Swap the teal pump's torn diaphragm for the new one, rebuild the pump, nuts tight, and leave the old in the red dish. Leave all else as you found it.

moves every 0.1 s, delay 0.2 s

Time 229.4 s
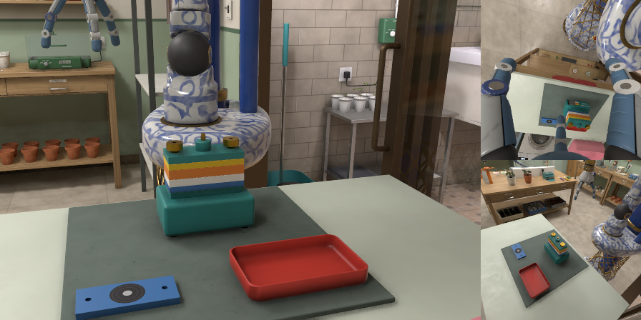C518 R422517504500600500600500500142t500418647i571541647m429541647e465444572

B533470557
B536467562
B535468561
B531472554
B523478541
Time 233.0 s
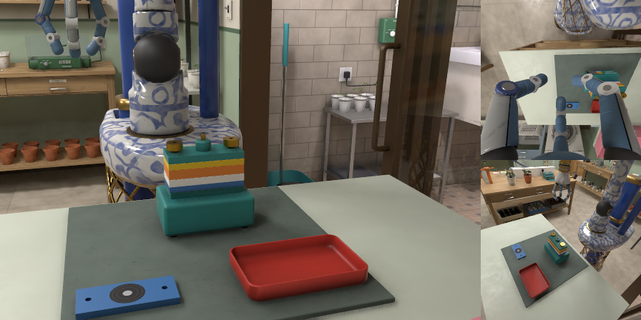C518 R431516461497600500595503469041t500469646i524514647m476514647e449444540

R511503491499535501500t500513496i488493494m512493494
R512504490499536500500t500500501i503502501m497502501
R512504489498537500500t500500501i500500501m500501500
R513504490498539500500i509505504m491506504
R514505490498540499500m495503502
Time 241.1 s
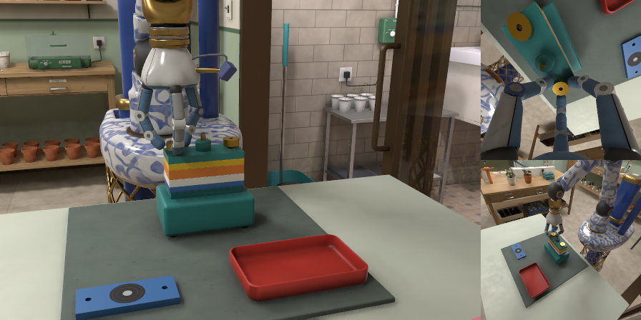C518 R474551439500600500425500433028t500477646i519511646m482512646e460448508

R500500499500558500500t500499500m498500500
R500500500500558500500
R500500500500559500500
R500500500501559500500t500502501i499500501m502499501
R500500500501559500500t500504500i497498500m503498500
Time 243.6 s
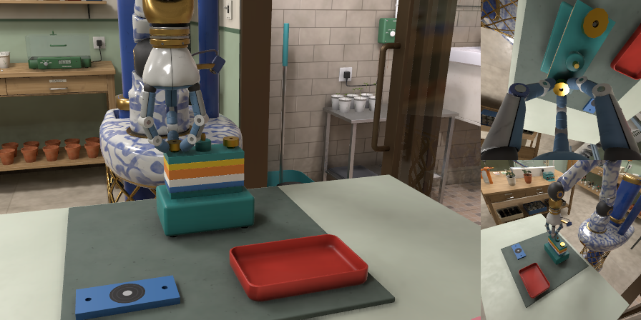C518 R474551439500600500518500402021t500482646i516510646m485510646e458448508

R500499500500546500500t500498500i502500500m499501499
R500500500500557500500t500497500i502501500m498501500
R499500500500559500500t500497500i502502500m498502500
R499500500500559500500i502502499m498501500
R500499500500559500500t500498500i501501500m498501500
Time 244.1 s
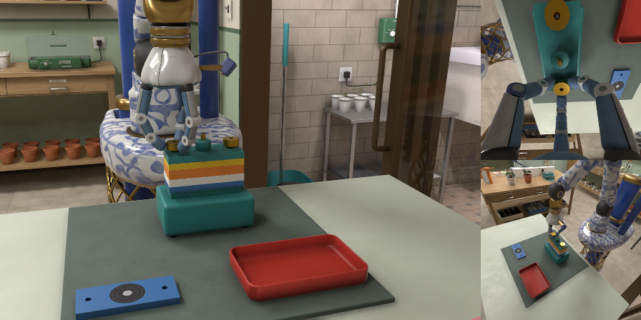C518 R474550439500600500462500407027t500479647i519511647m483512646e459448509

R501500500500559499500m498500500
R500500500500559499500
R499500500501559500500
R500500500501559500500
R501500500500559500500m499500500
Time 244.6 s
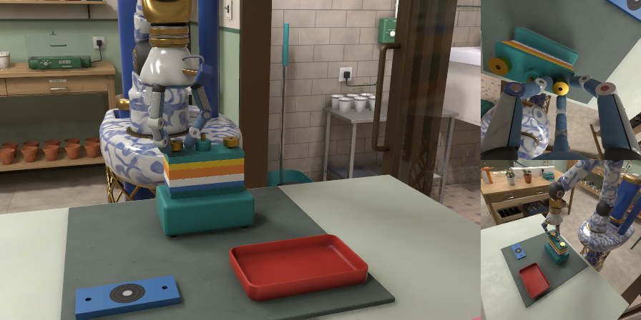C518 R474550439500600500400500494032t500476647i521513646m480512647e461448509

R500499500500559500500t500503500i498498500m502498500
R500499500500559500500t500505500i496497500m504497500
R500500500501554500500t500505500
R500500500501534500500t500505500i496498500m505497500
Rt500500499i496498500m501499500
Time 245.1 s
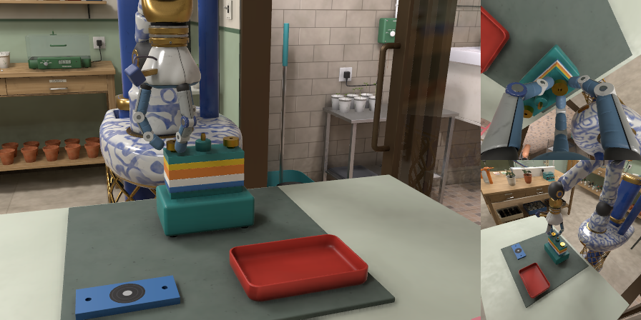C518 R474550439501600500451501587026t500479647i519511647m482511647e464448510

Rt500504498i496498498m505496497
Rt500508496i492495496m509493495
R500500500500496501500i493496496
R500500500499476500500m508494496
R500500500499453500500i494496497
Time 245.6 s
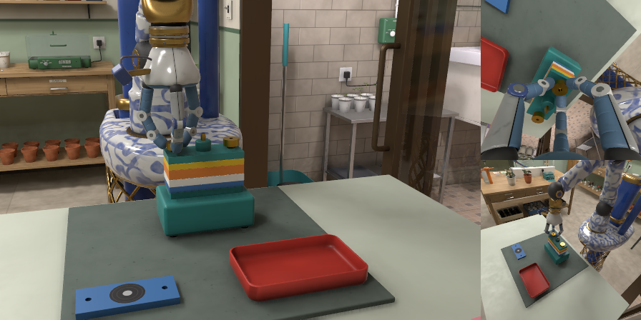C518 R474550439500600500468500595021t500481646i515509646m484510646e465448510

R500499500500443500500
R500499500500442500500t500509497i493494496m510494495
R500500501500442500500t500510496i492494495m511493494
R500499501499441500500i491493495m512492494
R500499501500441500500m511492494
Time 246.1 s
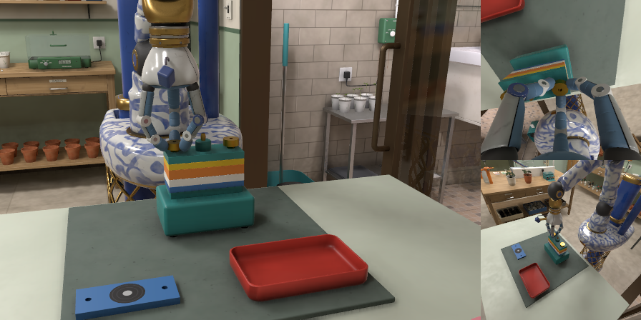C518 R474550439500600500406500533021t500481647i515509646m484509646e463448509

R499499501500442500500m510492494
R499499501500442500500
R500499501500442500500
R500499501500441500500
R499499501500441500500
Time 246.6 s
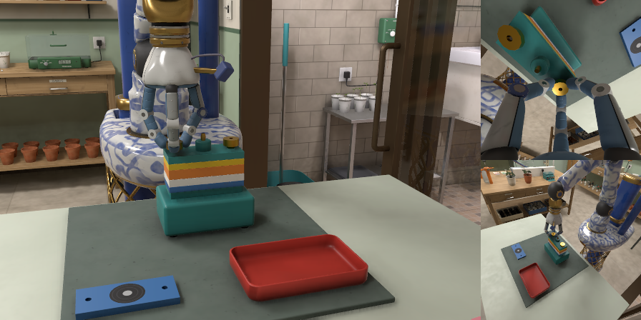C518 R474550439500600500428500430020t500481647i516509646m485509646e461448509

R499499501500442500500
R499499501500446500500t500507497i493494496m507494496
R499499501500465500500t500502499i498498499m503498499
R499499501500489500500t500499500i501500500m499500500
R499500501500521500500t500498500i501500500m499500500
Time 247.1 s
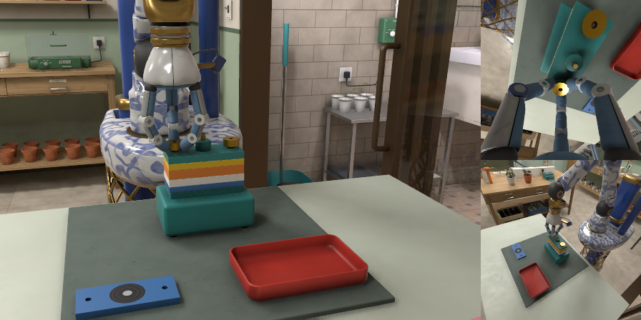C518 R474550439500600500524500403021t500481646i516510646m485510646e459448508

R499500501500547500500t500498500i501501500m498500500
R499500501500557500500t500497500i501501500m498500500
R500500500500559500500t500497500i502502500m498501500
R500500500500559500500i501502499
R500499500500559500500i500501499
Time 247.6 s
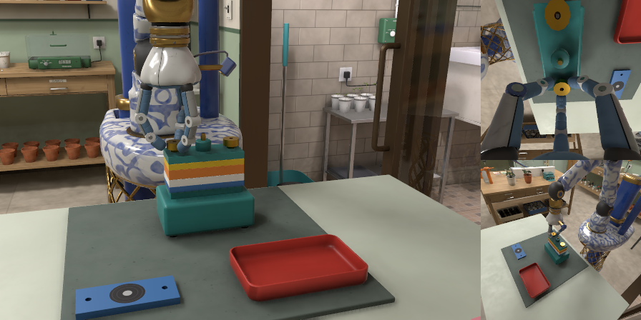C518 R474550439500600500462500407027t500478647i519511647m482511647e459448509

R500499500500559500500i501500500m498501500
R500500500500559500500
R500500500500559500500
R500500500500559500500m499500500
R500500500500559500500
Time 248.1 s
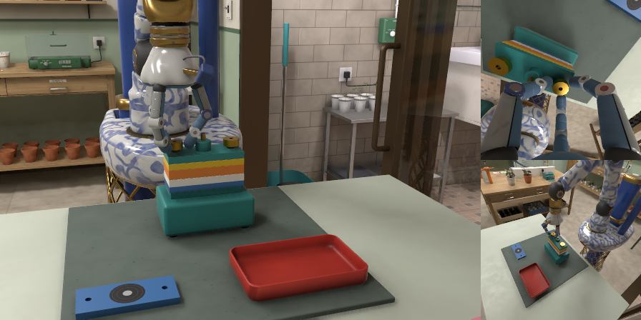C518 R474550439500600500400500494031t500477647i520512646m480512647e462448509

R499500500500559500500t500503500i498499500m502498500
R499500500500559500500t500505500i496498500m504497500
R500500500500555500500
R500500500500536500500t500499500i496498500m504498500
R500500500500511500500t500501500i498499500m502499500
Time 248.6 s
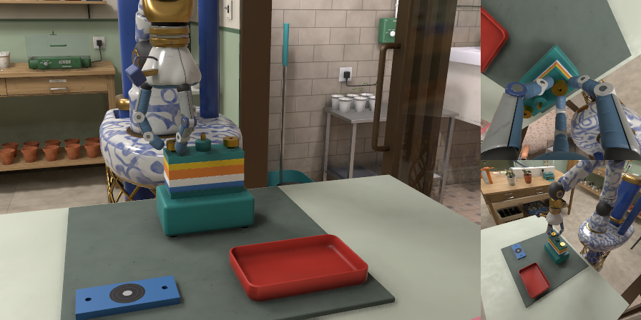C518 R474550439500600500451500587026t500479647i518511646m482510647e464448510

R500500500500479500500t500505498i496498498m505497498
R500500500500453500500t500508497i494497497m507496496
R500500500500443500500t500506498i495496497m506497497
R500499500500441500500t500506498i495495497m507497497
R500499500500441500500t500507497i494494496m508496496
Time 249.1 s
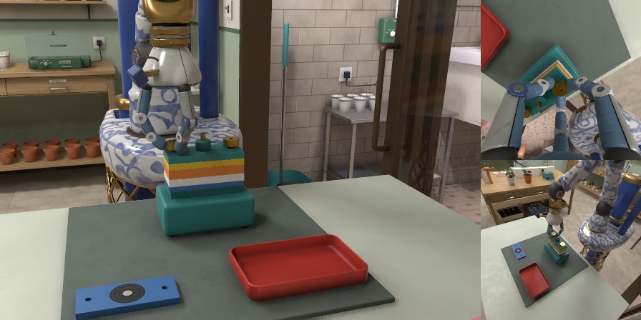C518 R474550439500600500431500572022t500480647i515510646m484509646e464448510

R500499500500441500500t500508497i492494496m509495496
R500499501500441500500t500509496i491493495m510494495
R500499501500441500500t500510495i489493494
R500499501500441499500t500510496
R499499501500441499500m509493495
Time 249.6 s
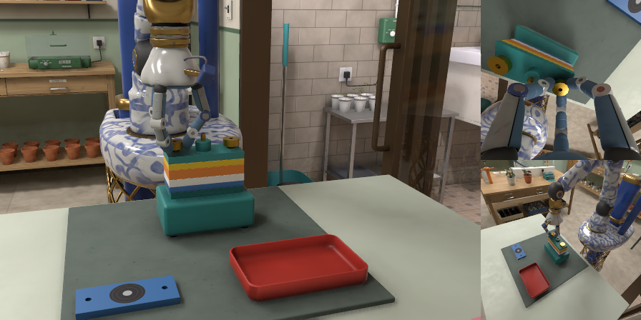C518 R474550439500600500405500469021t500481646i516510646m485510646e462448509

R499499501499441500500
R499499501499441500500
R499499501500441500500
R499499501500445500500t500507497i492494496m507494496
R499499501500465500500t500502499i497498499m503498499
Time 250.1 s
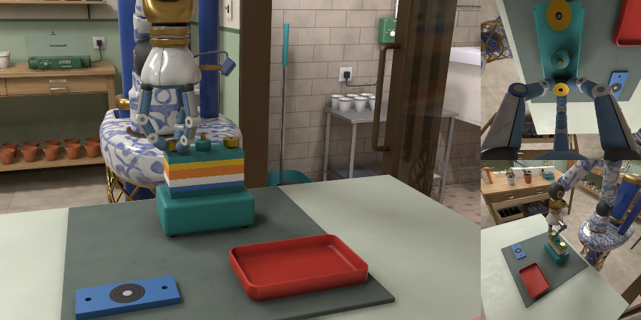C518 R474550439500600500487500401021t500482646i516510646m485510646e459448509

R499499501500489500500t500499500i501500500m499500500
R499499501500521500500t500498500i501500500m499500500
R499499501500547500500t500498500i501500500m498500500
R499500500501557500500t500497500i501501499m498500499
R500500500501559500500t500497500i502501499m498501499
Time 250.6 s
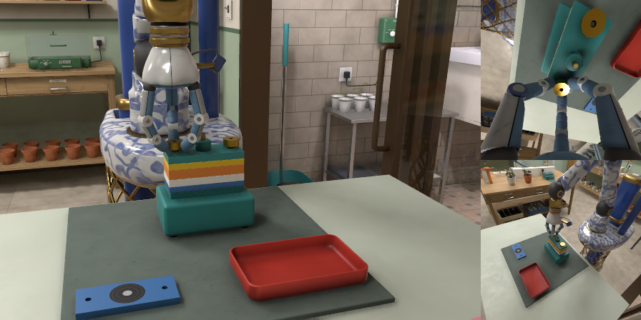C518 R474550439500600500505500400025t500480646i518511647m484512647e459448509

R500500500500559500500i501501499m498501500
R500499500500559500500
R500499500500559500500t500499500m498500500
R500500500501559500500i501500500m498500500
R500500500501558500500i501500501
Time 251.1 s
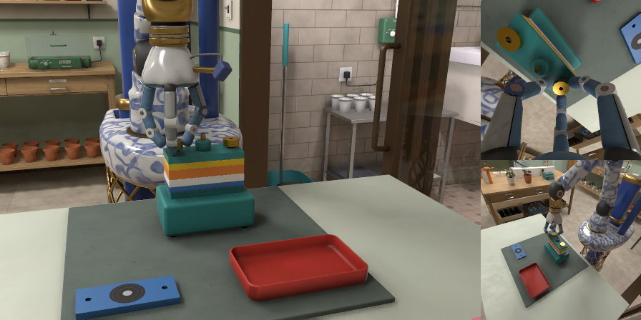C518 R474550439500600500412500452029t500477646i520512646m481512646e461448509

R500500500500559500500m499500501
R500500500500559500500
R500500500500559500500t500502500i499499500m501499500
R500500500500559500500t500505500i496497500m504497500
R500500500501555500500m505497500
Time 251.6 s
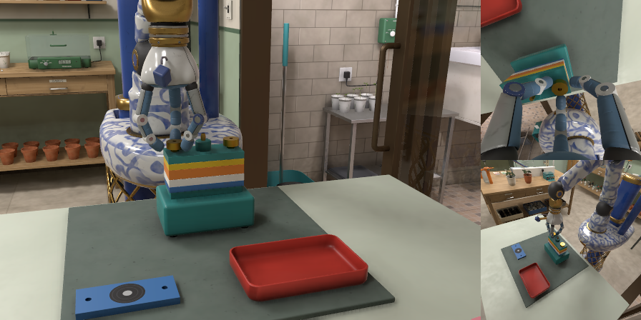C518 R474550439500600500418500558032t500476646i521512647m479512647e463448510

R500499500501534500500t500502500i496497500
Rt500499500i496497500m504498500
Rt500504498i496498498m504497497
R500500500500500500500t500507497i492496496m508495495
Rt500510496i490495494m511494494
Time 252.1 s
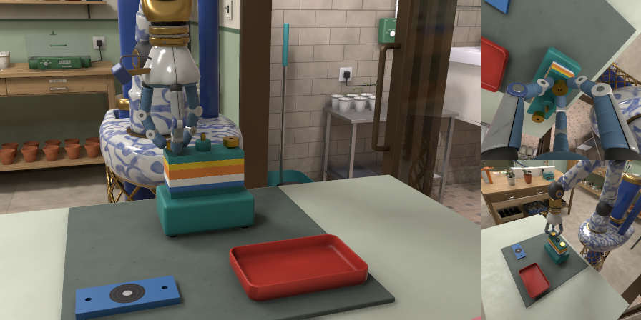C518 R474550439500600500469500595024t500479647i517509647m483510647e465448510

R500500500500496500500t500507498i493496496m508495496
R500499500499475500500t500506498
R500499500499453500500
R500499500500444500500i493495496m509495496
R500499500500442501500t500508496i491495495m510494495
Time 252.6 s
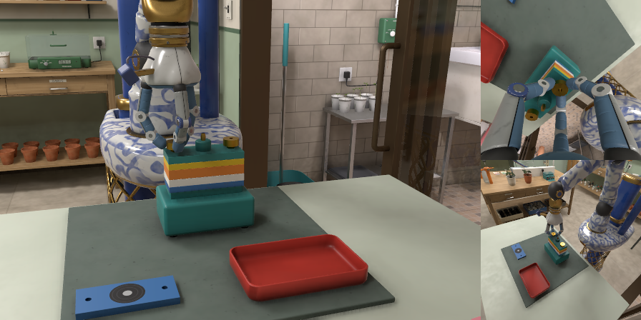C518 R474550439500600500446500584021t500481646i516509646m484510646e464448510

R500499501499441500500t500509496i490494494m511494494
R500499501500441500500m512494494
R500499501500442500500
R500499501500442500500i489494495m510493495
R499499501500441500500
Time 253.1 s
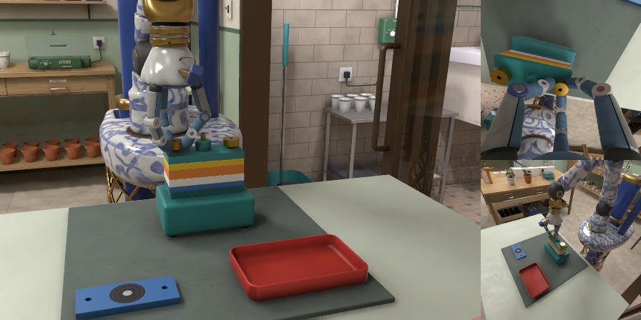C518 R474550439500600500401500489021t500481646i516509646m485510646e462448509

R499499501500441500500
R499499501500442500500
R499499501500442500500
R499499501500442500500
R499499501500446500500t500506497i491495495m508495496
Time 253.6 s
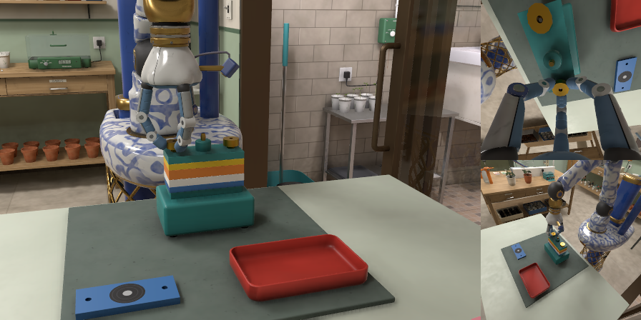C518 R474550439500600500466500406021t500481646i516509646m485510646e460448509

R498499501500464500500t500502499i497498499m503498499
R498499501500489500500t500499500i501500500m499500500
R499499501500521500500t500498500i501500500m499500500
R499500500500547500500t500497500i501500499m498500499
R499500500500558500500t500497500i501501499m498500499
